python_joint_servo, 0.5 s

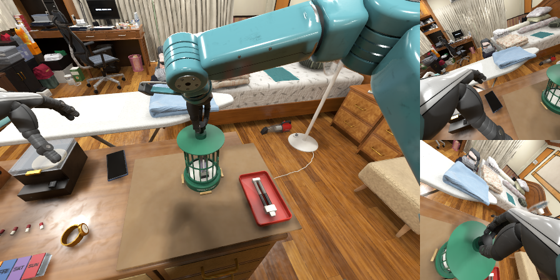R joints 126 21 -111 102 79 -88 111, 531 -115 250, 0 0 -100, 84 -54 0, 24, tips 15 25 124, 23 65 125, 6 64 125. L joints 87 55 -56 118 -108 80 -111, 511 181 302, 2 -39 -92, -100 -4 0, 96, tips 14 27 114, 21 -121 115, 4 -122 116. Torso joints 294. Base. Head -17 42. Camera 153 -25 537, 71 -22 -67, -30 -95 0
right.servo_j([2.199, 0.373, -1.936, 1.783, 1.375, -1.527, 1.932])
right.gripper.move(0.024)
right.move_thumb(0.015, 0.025, 0.124)
right.move_index(0.023, 0.065, 0.125)
right.move_middle(0.006, 0.064, 0.125)
left.servo_j([1.518, 0.964, -0.973, 2.053, -1.887, 1.391, -1.940])
left.gripper.move(0.096)
left.move_thumb(0.014, 0.027, 0.114)
left.move_index(0.021, -0.121, 0.115)
left.move_middle(0.004, -0.122, 0.116)
torso.move(0.294)
base.move(0.000, 0.000, 0.000)
head.move(-0.304, 0.729)

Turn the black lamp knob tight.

right.servo_j([2.140, 0.110, -1.970, 1.353, 1.680, -1.874, 2.469])
right.gripper.move(0.009)
right.move_thumb(0.016, 0.040, 0.120)
right.move_index(0.022, 0.057, 0.123)
right.move_middle(0.006, 0.056, 0.122)
left.servo_j([1.519, 0.962, -0.973, 2.054, -1.887, 1.392, -1.939])
left.move_thumb(0.015, 0.027, 0.114)
left.move_index(0.021, -0.120, 0.115)
head.move(-0.303, 0.729)
